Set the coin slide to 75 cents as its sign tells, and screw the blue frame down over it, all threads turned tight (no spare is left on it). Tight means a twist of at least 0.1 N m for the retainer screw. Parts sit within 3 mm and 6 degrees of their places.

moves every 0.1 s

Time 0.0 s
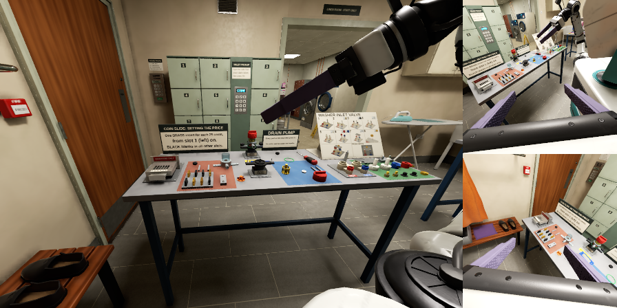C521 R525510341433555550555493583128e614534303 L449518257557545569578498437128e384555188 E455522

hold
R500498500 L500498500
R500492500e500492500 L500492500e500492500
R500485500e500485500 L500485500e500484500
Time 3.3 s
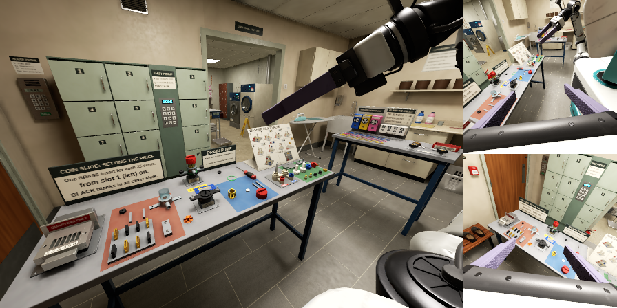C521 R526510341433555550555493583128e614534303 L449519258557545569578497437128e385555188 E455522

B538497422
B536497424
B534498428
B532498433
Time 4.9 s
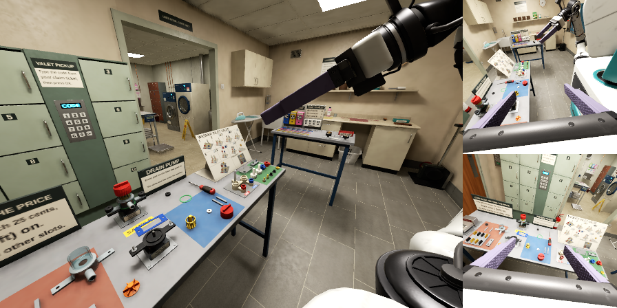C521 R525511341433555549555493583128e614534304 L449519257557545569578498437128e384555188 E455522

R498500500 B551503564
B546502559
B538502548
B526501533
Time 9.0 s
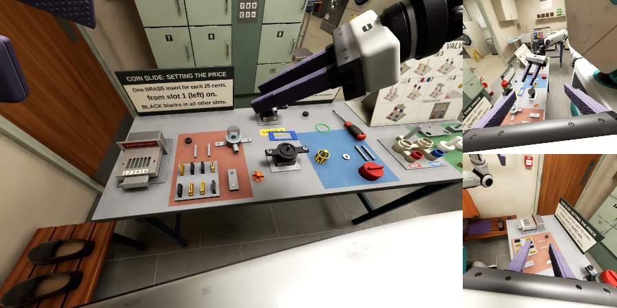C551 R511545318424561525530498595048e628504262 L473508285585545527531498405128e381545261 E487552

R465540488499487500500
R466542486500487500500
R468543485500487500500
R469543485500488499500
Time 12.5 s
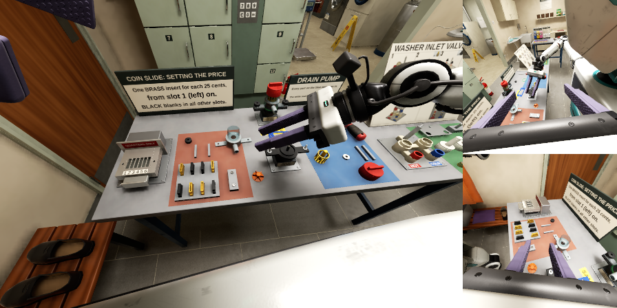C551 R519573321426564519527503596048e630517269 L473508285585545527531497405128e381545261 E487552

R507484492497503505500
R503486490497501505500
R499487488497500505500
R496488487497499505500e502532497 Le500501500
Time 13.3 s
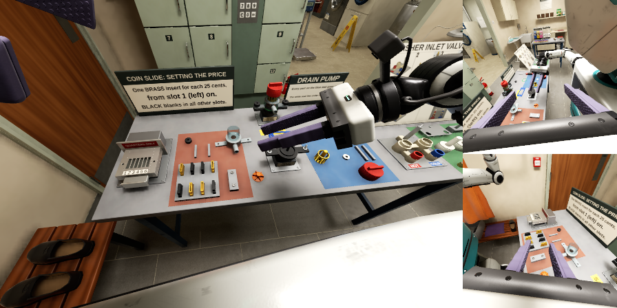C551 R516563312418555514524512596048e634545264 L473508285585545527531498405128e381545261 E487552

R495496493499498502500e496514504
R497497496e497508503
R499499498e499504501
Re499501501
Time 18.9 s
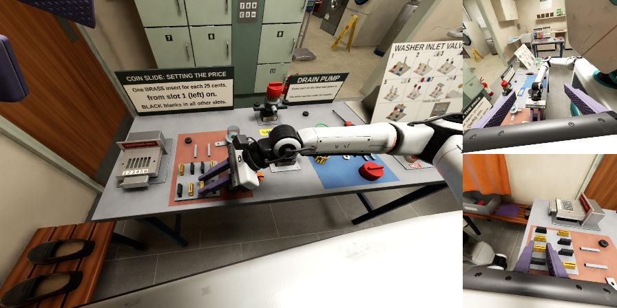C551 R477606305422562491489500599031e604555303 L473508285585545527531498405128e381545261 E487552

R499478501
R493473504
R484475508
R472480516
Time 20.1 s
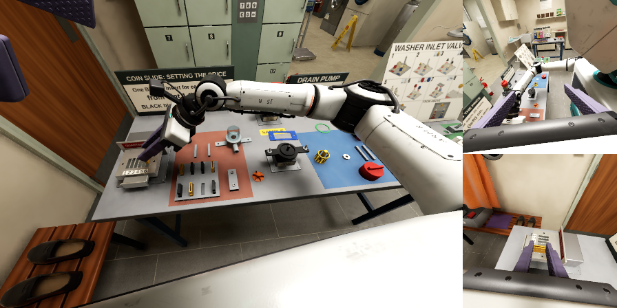C551 R435586321423563490488501599031e562548318 L473508285585545527531498405128e381545261 E487552

R454497503
R464502502
R476508501
R489512501
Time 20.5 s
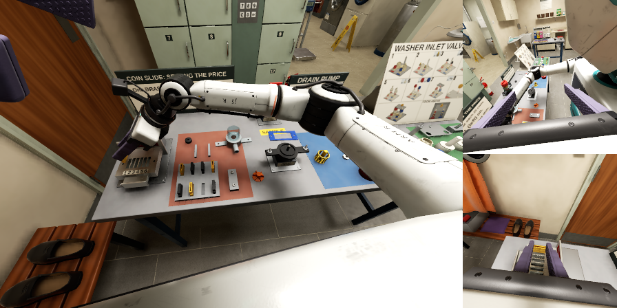C551 R419587321422562491488501599031e546548317 L473508285585545527531498405128e381545261 E487552

R497512501
R500508501
hold
hold
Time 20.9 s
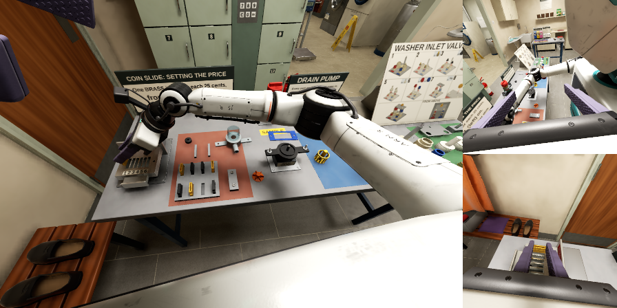C551 R418590322422562491489500599031e545550316 L473508285585545527531498405128e381545261 E487552

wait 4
R500504500
R499507500501500499500
R499509500
R500508500
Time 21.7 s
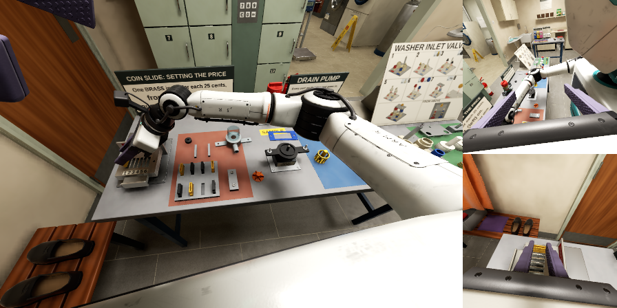C551 R418593322423563492489499599031e544551316 L473508285585545527531497405128e381545261 E487552

R500508500
R500507500
R501506500
R501504500
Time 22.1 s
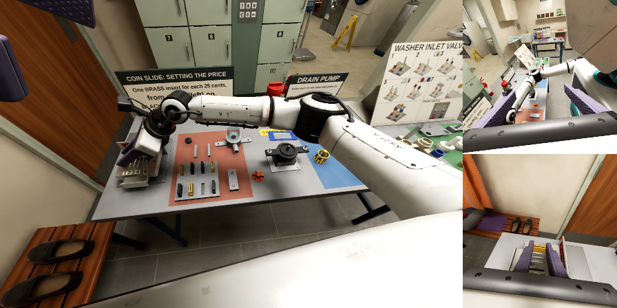C551 R418595322422562492489499599031e544552316 L473508285585545527531498405128e381545261 E487552

hold
hold
R501511500
R501519500
R501524500
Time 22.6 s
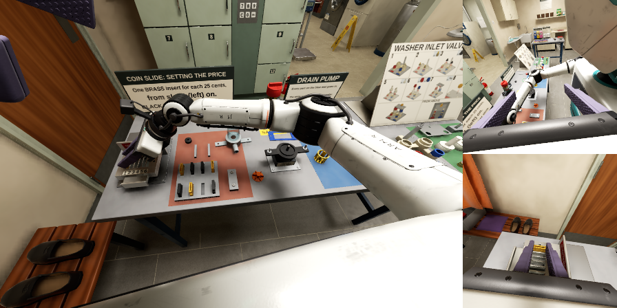C551 R417597322421561492489499599031e544554316 L473508285585545527531498405128e380545262 E487552

R501527500
R501523500
hold
hold
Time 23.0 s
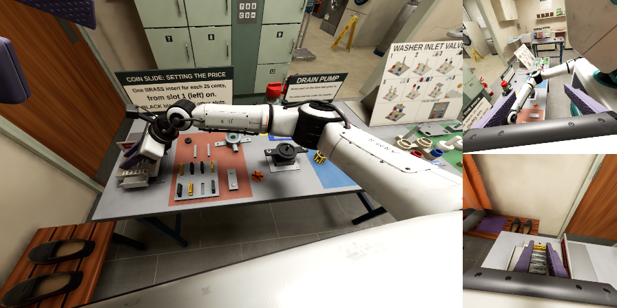C551 R417599322420560491489499599031e544556315 L473508285585545527531498405128e380545262 E487552

R502515500
R502508500
R502502500
R502497500500500497517
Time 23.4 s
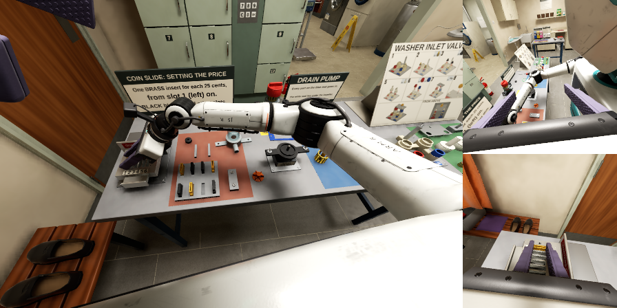C551 R418599322422562492489499599031e545555315 L473508285585545527531498405128e381545261 E487552

R502496500
hold
hold
hold
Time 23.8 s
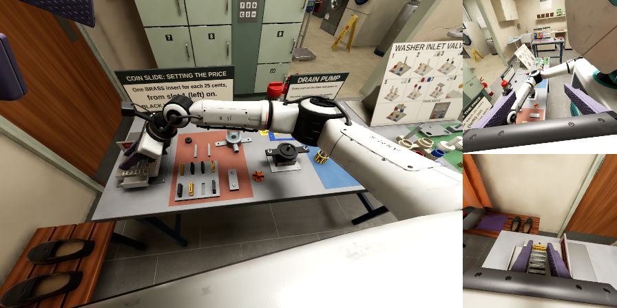C551 R418598322422562492489500599048e544554315 L473508285585545527531497405128e381545261 E487552

R501499500
R500498500
R502489500
R507480501
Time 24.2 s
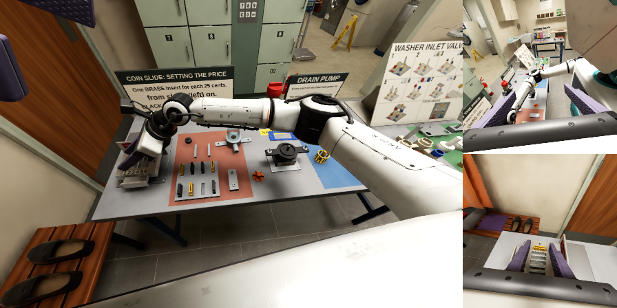C551 R419596322423563492489500599048e545553316 L473508285585545527531498405128e381545261 E487552

R521483502
R535491503
R545497503
R550501499e549497501
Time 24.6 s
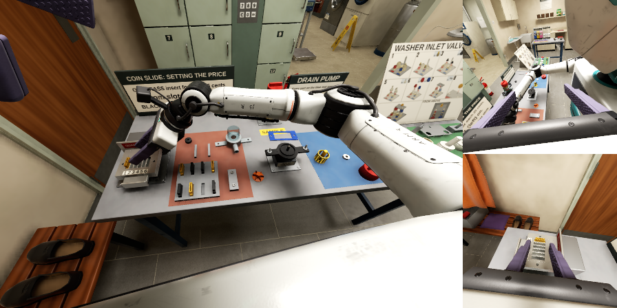C551 R432590323422563492489499599048e559550318 L473508285585545527531498405128e381545261 E487552

R550506491e550499497
R547509483
R541512477
R536513474
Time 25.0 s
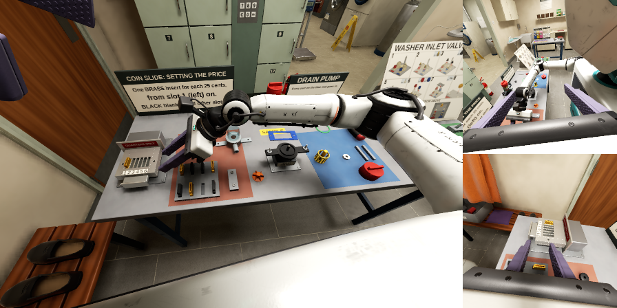C551 R452593317422562492489499599048e579550315 L473508285585545527531498405128e381545261 E487552

R534515472499499500500
R532513474
R527511478
R519508483
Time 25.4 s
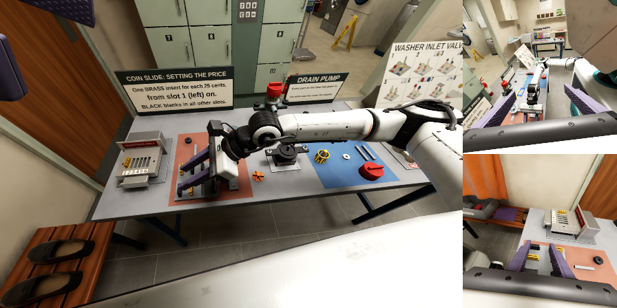C551 R466599306422562492489500599048e593553309 L473508285585545527531498405128e381545261 E487552

R510505491
hold
hold
hold
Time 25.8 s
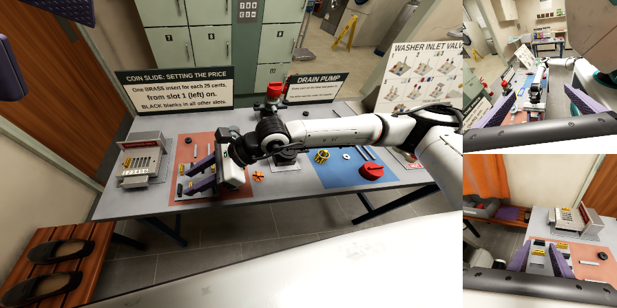C551 R469600304422562491489500599048e596553308 L473508285585545527531497405128e381545261 E487552

R500506500
R500512500
R500515500
R500513500
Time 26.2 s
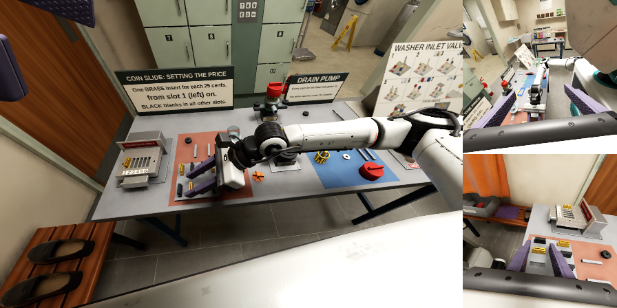C551 R469604304422562491488500599048e596555307 L473508285585545527531498405128e381545261 E487552

R500508500
hold
hold
R500499500500500500460
R500499500500500500460
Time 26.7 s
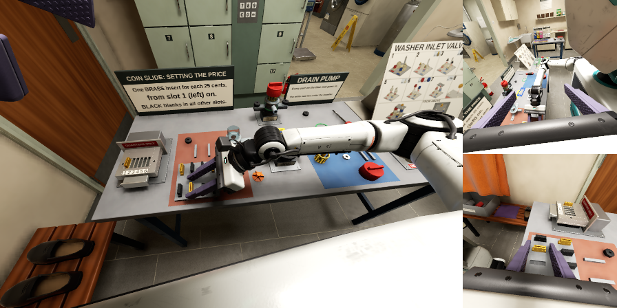C551 R469606304422562491489500599048e596556307 L473508285585545527531498405128e381545261 E487552

R500500500500500500460
hold
hold
R500500500500500500469
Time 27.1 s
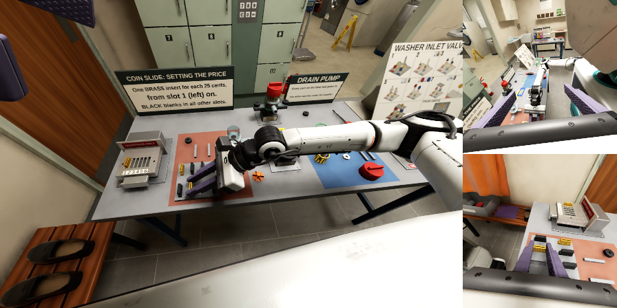C551 R469606304422562491489500599031e596556307 L473508285585545527531498405128e381545261 E487552

R500498500
R500489500
R499478501e500486504
R493473505
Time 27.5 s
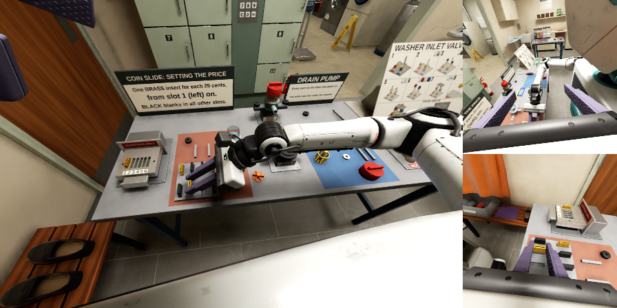C551 R468601304422562491489500599031e596554308 L473508285585545527531498405128e381545261 E487552

R485474511
R474478520
R466482527
R460484528
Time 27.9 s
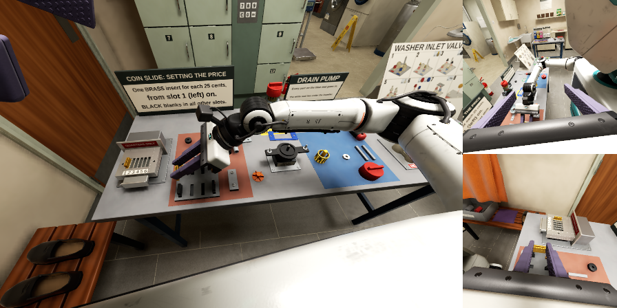C551 R458592312422562490488500599031e585550313 L473508285585545527531498405128e381545261 E487552

R456486526
R453488520
R451491514
R451494508
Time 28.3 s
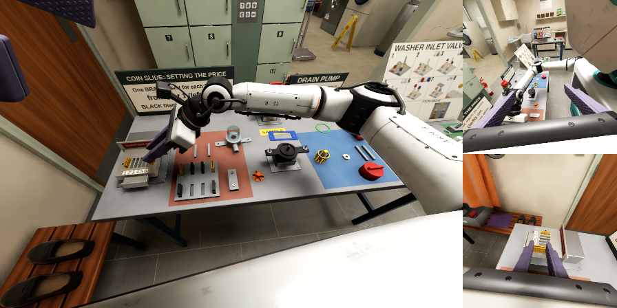C551 R438587320423563490488501599031e565548318 L473508285585545527531498405128e381545261 E487552

R453496505501501501500
R463501503
R475507502
R488512502
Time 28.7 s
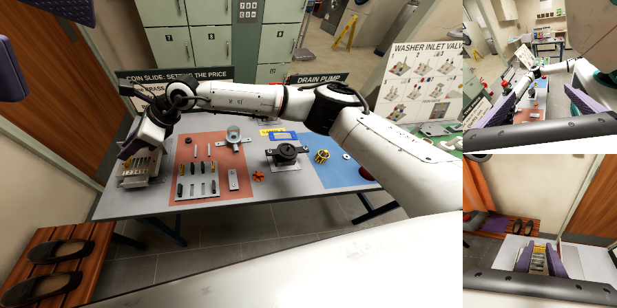C551 R422587322422562491488500599031e549549317 L473508285585545527531498405128e381545261 E487552

R496512501
R500508500
hold
hold
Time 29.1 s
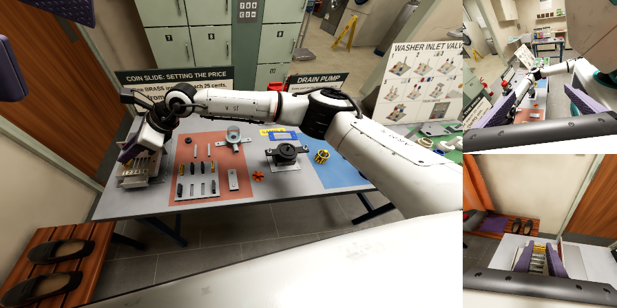C551 R421591322422562491489500599031e548551317 L473508285585545527531498405128e381545261 E487552

hold
R500503500
R500507501
R500509500
R500508500
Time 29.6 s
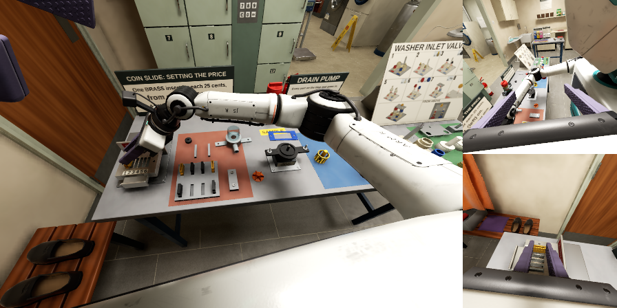C551 R421593322422562491489500599031e548552316 L473508285585545527531498405128e381545261 E487552

R500508500
R500508500
hold
R501504500
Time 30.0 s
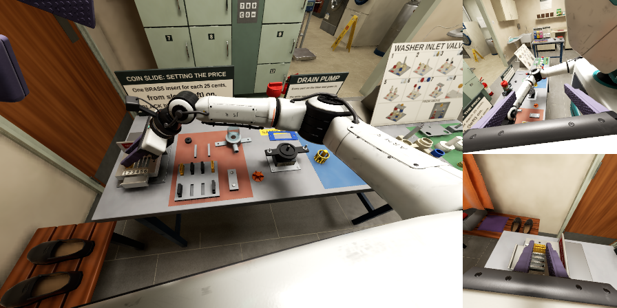C551 R421595322421561491489500599031e548553316 L473508285585545527531498405128e381545262 E487552

Re499496501
hold
hold
R501509500
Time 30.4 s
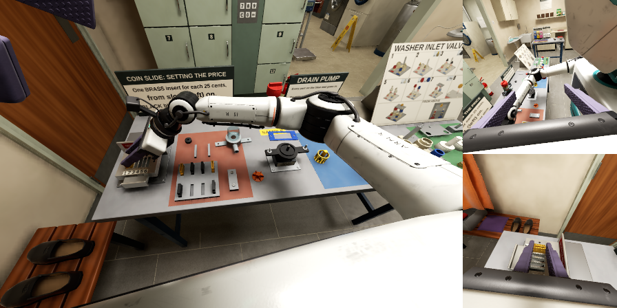C551 R421595322421561491489500599031e548552316 L473508285585545527531498405128e381545261 E487552

R501515500
R501520500
R501525500
R502528500
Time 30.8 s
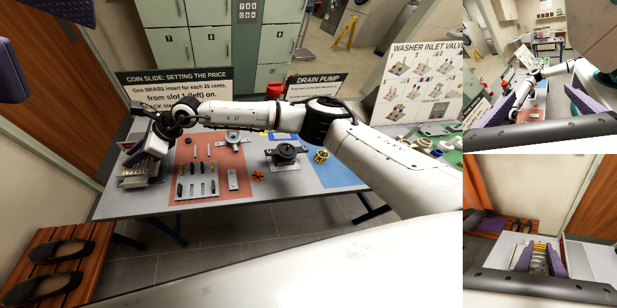C551 R420597323420559492489499599032e548555316 L473509285585545527531498405128e380545262 E487552

R502530500
R502528500
hold
hold
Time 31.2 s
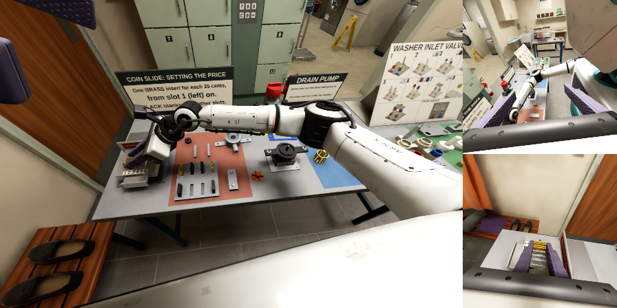C551 R420599323419558492489499599031e548557316 L473509285585545527531498405128e380545262 E487552

R502516499
R502509499
R502502499
R502497499499500496517
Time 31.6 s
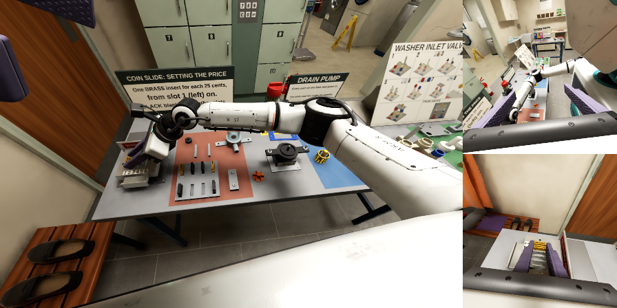C551 R421599322421561492489499599031e548555316 L473508285585545527531497405128e381545261 E487552

R502495499
hold
hold
R502497500
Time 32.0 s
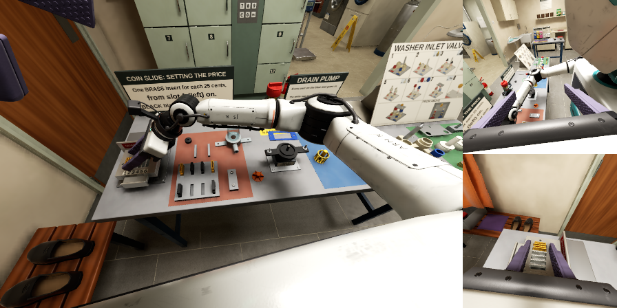C551 R421597322422562491489500599048e548553316 L473508285585545527531498405128e381545262 E487552

R501492501
R504484501
R514483501
R525488503
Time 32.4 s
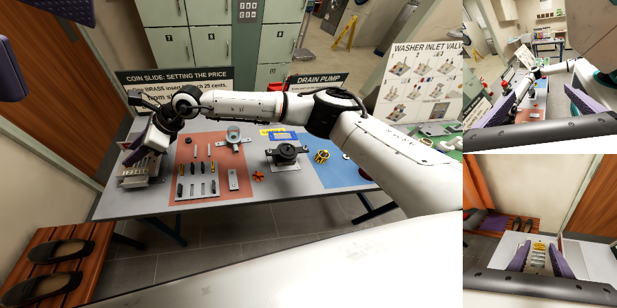C551 R425592322422562491489500599048e551551317 L473508285585545527531498405128e381545261 E487552

R536494504
R542500503
R544507501
R543512499
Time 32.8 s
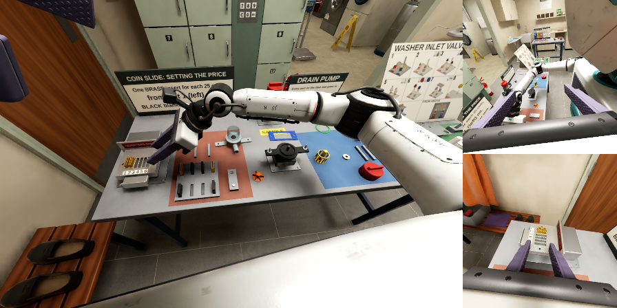C551 R443592323422562492489500599048e568551317 L473508285585545527531498405128e381545261 E487552

R539516497
R533518495
R525517495
R518512496
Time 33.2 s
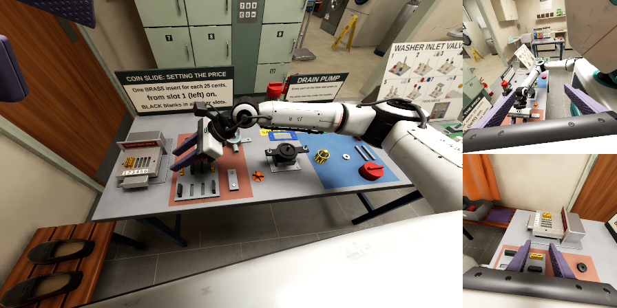C551 R456599322422562492489500599048e582554313 L473508285585545527531497405128e381545261 E487552

R509507498
hold
R500500500
hold
R500500500
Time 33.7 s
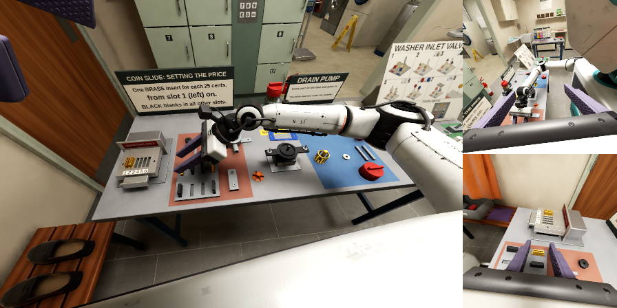C551 R458600321422562491489500599048e584555313 L473508285585545527531498405128e381545261 E487552

hold
R500504500
R500509500
R500513500
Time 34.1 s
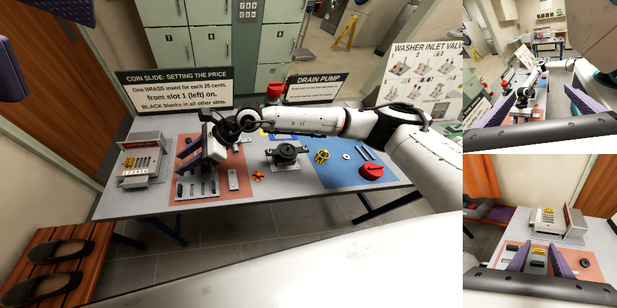C551 R458603321422562491489500599048e584556312 L473508285585545527531498405128e381545261 E487552

R500514500
R500510500
hold
R500501500
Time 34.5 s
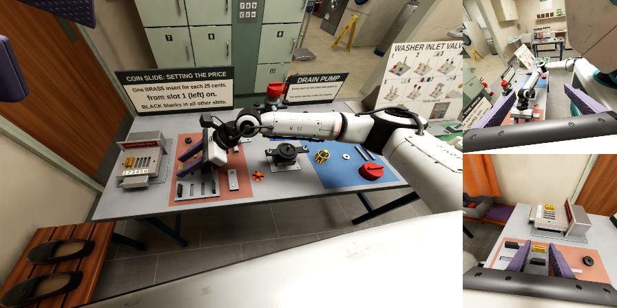C551 R458606321422562491489500599048e584558312 L473508285585545527531498405128e381545261 E487552

R500500500500500500460
R500500500500500500460
R500500500500500500460
R500500500500500500464
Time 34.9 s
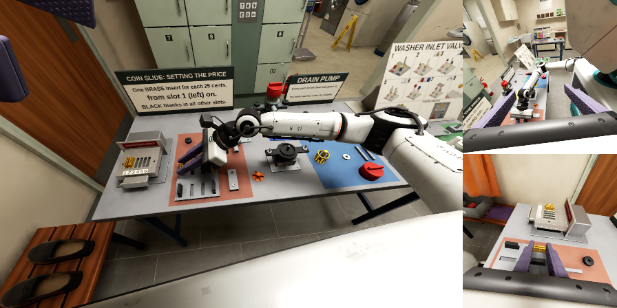C551 R458606321422562491489500599031e584558312 L473508285585545527531498405128e381545261 E487552

R500499500
R500490500
R499479500
R495472501e496483506
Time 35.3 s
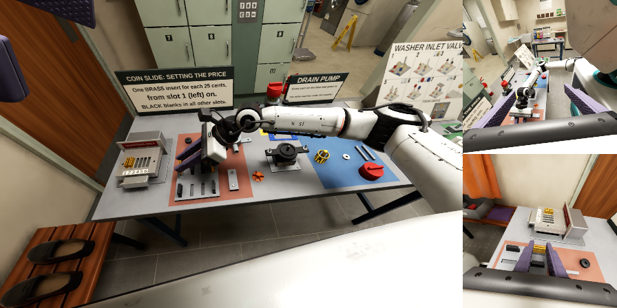C551 R458600321422562491489500599031e584556312 L473508285585545527531498405128e381545261 E487552

R488471502
R477473504
R466476506
R459482504
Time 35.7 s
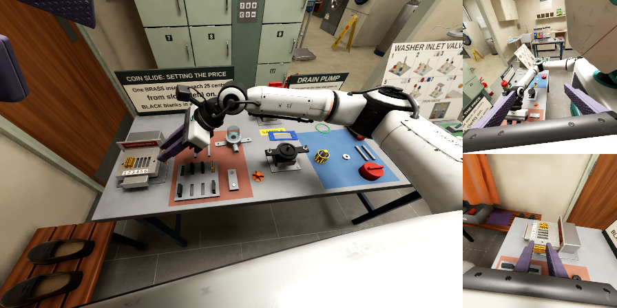C551 R446589323422562491488500599031e575550316 L473508285585545527531498405128e381545261 E487552

R455486501
R455490499
R457494498
R468502498
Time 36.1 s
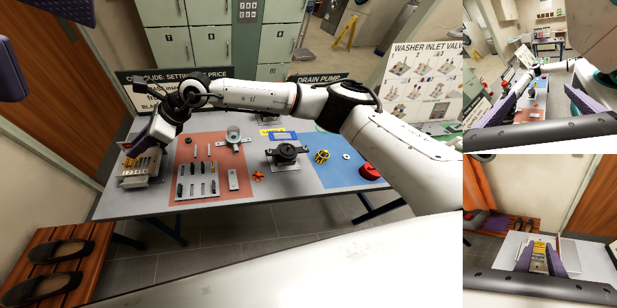C551 R427586322422562491488500599031e556548318 L473508285585545527531498405128e381545261 E487552

R480508499
R491512500
R498511500
R500507500
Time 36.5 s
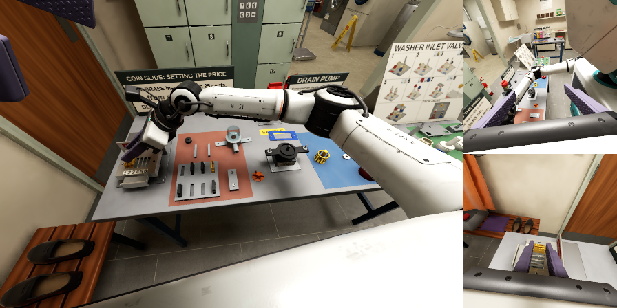C551 R424590322422562491489500599031e551550317 L473508285585545527531498405128e381545261 E487552

hold
hold
hold
R500504500500500499500
R500508500
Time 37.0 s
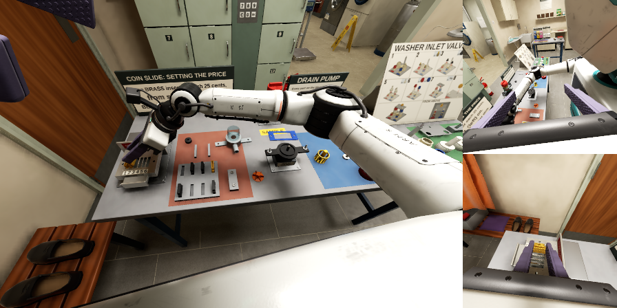C551 R424592322423563491489500599031e550550317 L473508285585545527531498405128e381545261 E487552

R500509500
R500508500
R500507500
R500507500
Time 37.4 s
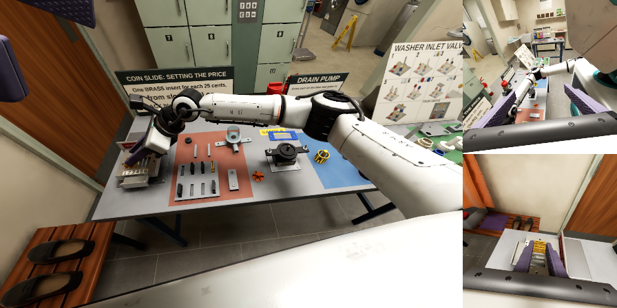C551 R424595322422562491489500599031e550552317 L473508285585545527531498405128e381545261 E487552

R501505500
R501504500500500499500
hold
hold
R501509500
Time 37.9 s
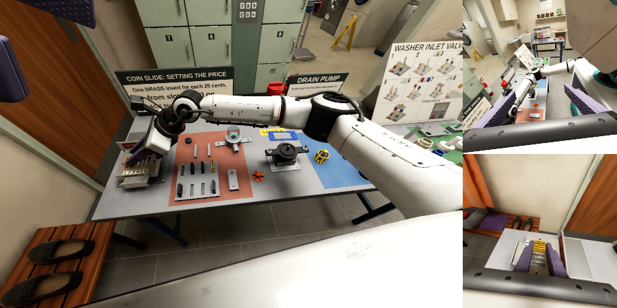C551 R424595322422562491489500599031e550553317 L473508285585545527531498405128e381545261 E487552

R501516500
R501521500
R501524500
R501527500
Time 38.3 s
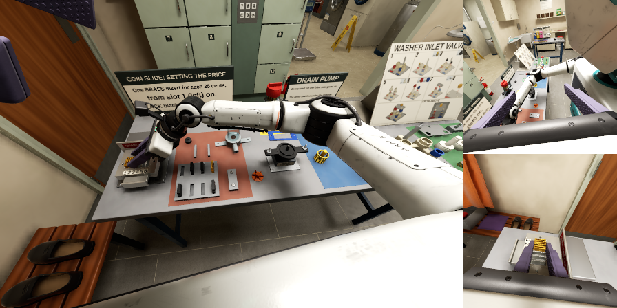C551 R423599323421561491489500599032e550555316 L473508285585545527531498405128e380545262 E487552

R502526500
R502526500
R502527500
hold
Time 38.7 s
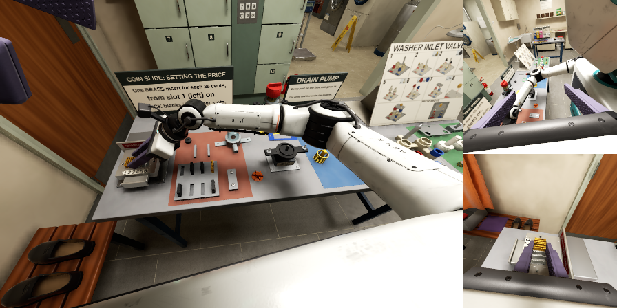C551 R423599323420559491489500599031e550557316 L473509285585545527531498405128e380545262 E487552

hold
R502519500
R502511500
R502503500
R501497500501499496517
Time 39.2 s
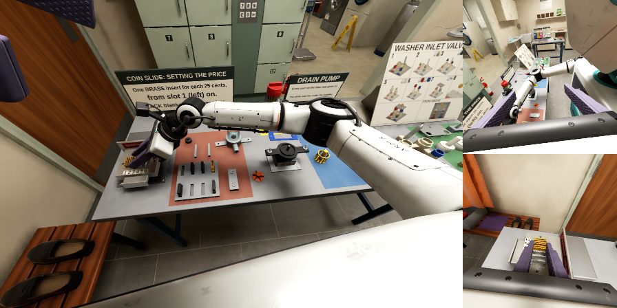C551 R424599322421561491489500599031e551555316 L473508285585545527531498405128e381545261 E487552

R501496500
hold
hold
R502496500500500500500
